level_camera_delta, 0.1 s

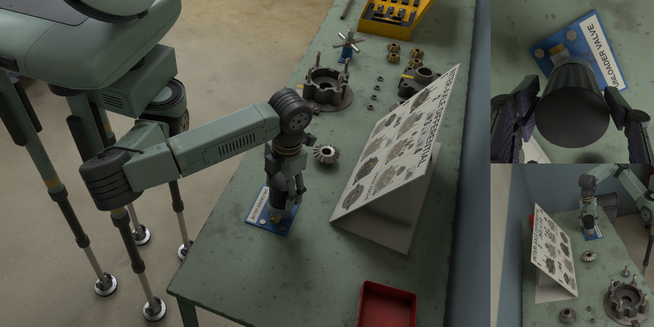R 88 779 633, 0 100 0, -63 0 78, 70. Camera 865, 0 73 68, 100 0 0

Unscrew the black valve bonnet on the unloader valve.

R500499500500558499500
